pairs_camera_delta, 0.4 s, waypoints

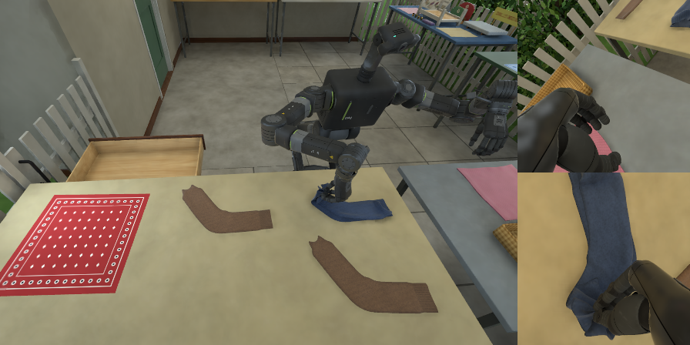R 264 70 924, -46 18 87, 52 85 10, 0, tips 13 40 125, 20 52 126, 4 51 126, -12 47 121, -28 49 110. L 860 -99 960, -2 69 72, 25 -70 67, 40, tips 15 -20 124, 21 -74 125, 4 -74 125, -12 -75 122, -28 -76 109. Base. Camera 902, 2 -69 -72

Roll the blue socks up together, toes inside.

R: position x=+30 y=+35 z=-7 rotation rx=+10.3 ry=-7.8 rz=+7.1 thumb thumb_x=+4 thumb_y=+24 thumb_z=-10 index index_x=+0 index_y=-15 index_z=-6 middle middle_x=+0 middle_y=-6 middle_z=-3 ring ring_x=+0 ring_y=+0 ring_z=+0 little little_x=+0 little_y=+0 little_z=+0 | L: position x=-1 y=-1 z=+0 rotation rx=-0.4 ry=+0.2 rz=+0.3 grip=+1 thumb thumb_x=+0 thumb_y=+0 thumb_z=+0 index index_x=+0 index_y=+0 index_z=+0 little little_x=+0 little_y=+0 little_z=+0 | base forward=+0 left=+1 turn_left=+0.0
